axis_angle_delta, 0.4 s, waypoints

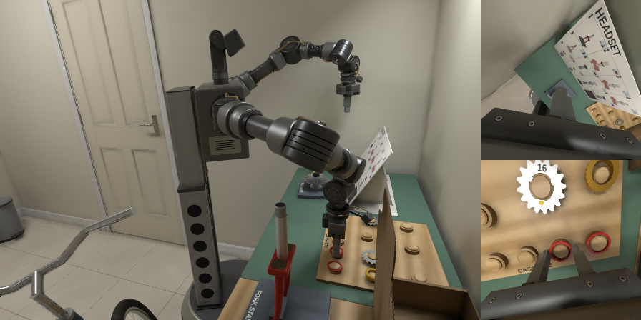R 373 -442 800, 0 0 -100, -41 -91 1, 42. L 631 140 1124, 0 0 -100, 30 -95 0, 0. Base. Camera 78 -1183 1390, 2 94 -33, 100 -5 -8

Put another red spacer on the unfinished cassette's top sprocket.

right position: 0.4 2.1 6.9; rotation: 0.17 -0.32 0.93 0.6; gripper: 3.1
left position: 0.0 0.0 0.0
base: 0.0 0.0 0.0
